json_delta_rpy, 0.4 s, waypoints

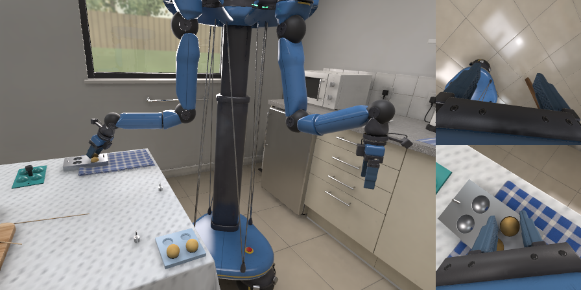R 123 -652 45, -15 -59 -79, -97 25 0, 40. L 420 468 156, 8 4 -100, 94 -35 6, 94. Base. Camera 1206 16 526, -94 -6 -34, -8 100 5

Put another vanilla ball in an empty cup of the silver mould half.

{"right": {"position": {"x": 23.4, "y": 20.2, "z": 150.5}, "rotation": {"roll": -0.8, "pitch": 0.1, "yaw": 11.9}, "grip": 0.49}, "left": {"position": {"x": 0.1, "y": 0.1, "z": -0.1}}, "base": {"forward": 0.0, "left": -0.1, "turn_left": 0.0}}
